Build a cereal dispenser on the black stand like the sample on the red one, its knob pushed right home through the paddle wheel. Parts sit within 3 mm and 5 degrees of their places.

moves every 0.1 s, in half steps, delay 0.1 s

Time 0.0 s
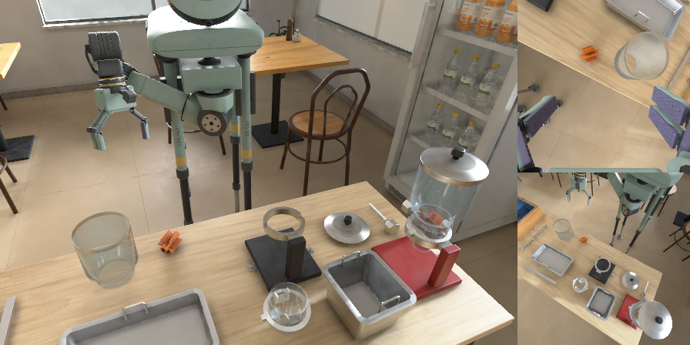C533 R410615458509595471434484426120e378601550

hold
R508500495498488504500
R519502485496470508500
R531504475492454513500
R541504468488440518500
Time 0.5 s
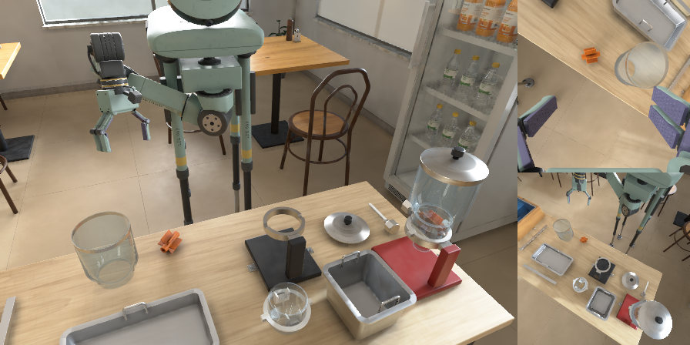C533 R413616456510595470447479418120e377602548

R545502463487434520500e495516448
R547504462487432520500e498514446
R548504464485430522500e500518445
R546504465485432522500e501520447
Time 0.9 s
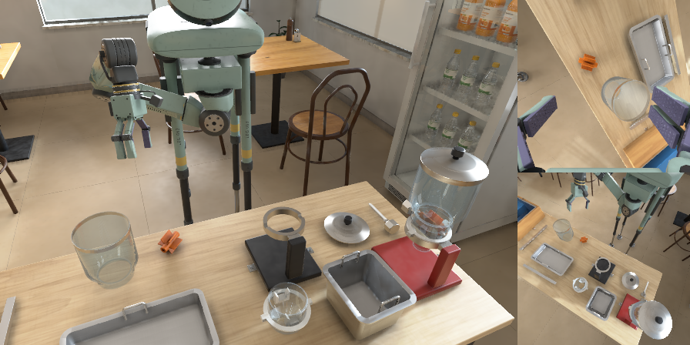C533 R423616448512593466497466406120e376606536

R548506464484432523500e504518445
R547506462485432524500e505518446
R547506462483432525500e506518448
R548508464483434525500e509516448
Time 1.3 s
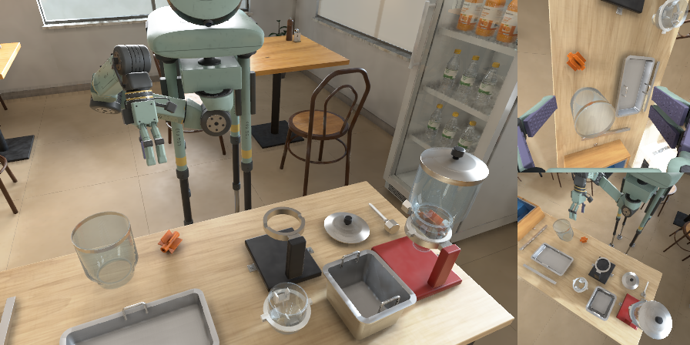C533 R434617440514591462551460424120e377610524

R546508465483434525500e510518450
R546508465483434525500e511518455
R545508463482436527500e514516455
R545508463482436527500e515516454
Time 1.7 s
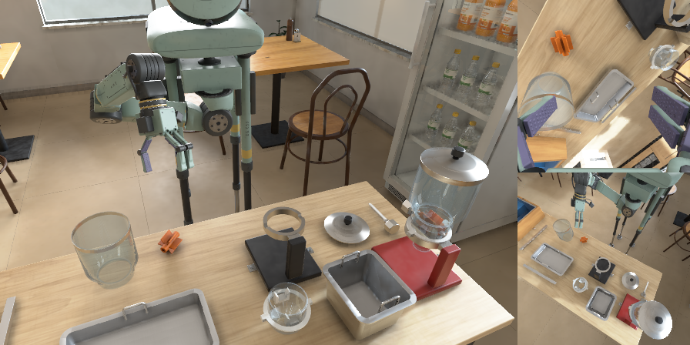C533 R444619432517589458588467465120e380614513

R546508465482436527500e516514456
R546510465480436528500e517512460
R546510465479436530500e520512458
R548510464479436530500e521510460
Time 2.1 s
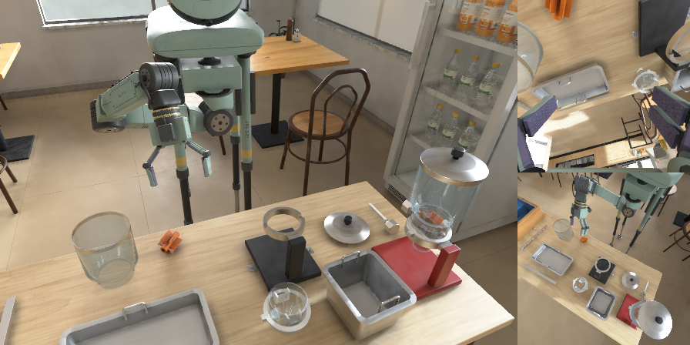C533 R454621424520587454598486516120e383616503

R548510464479436530500e521510462
R545510463478436531500e520510465
R545510463476438533500e521508467
R546512465478440531500e521506470
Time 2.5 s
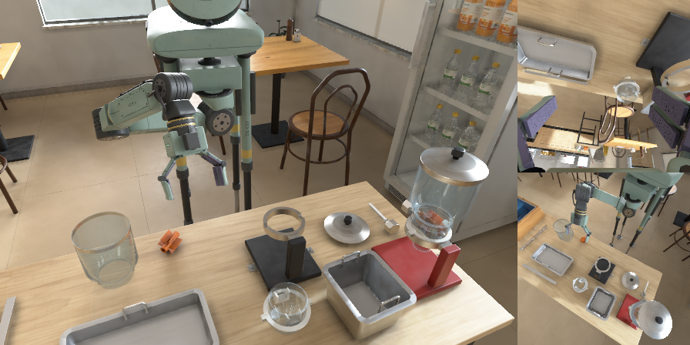C533 R465624416523584451579514560120e389618494

R546512465478438531500
R545512466476440533500
R546514465474438534500
R546516465474440534500e521508474
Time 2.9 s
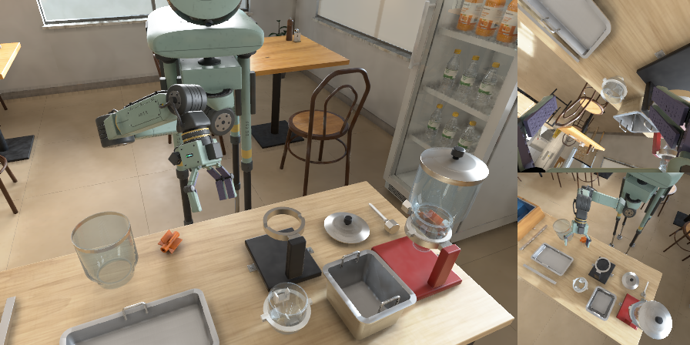C533 R475626408526581448537542583120e394620486

R546518465474440534500e521504477
R545518466473440535500e522506476
R543518467473442535500e520506480
R543520467473444535500
